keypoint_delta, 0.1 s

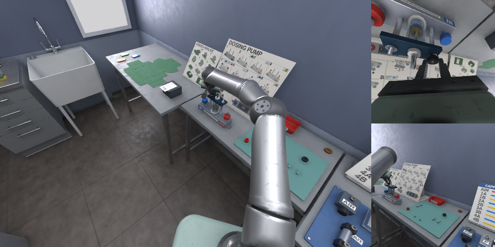R 168 559 782, 24 82 53, -91 0 41, 28. Base. Camera 730, 0 74 67, 100 0 0

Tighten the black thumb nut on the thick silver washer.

R488500507496500494551500478 B500500500
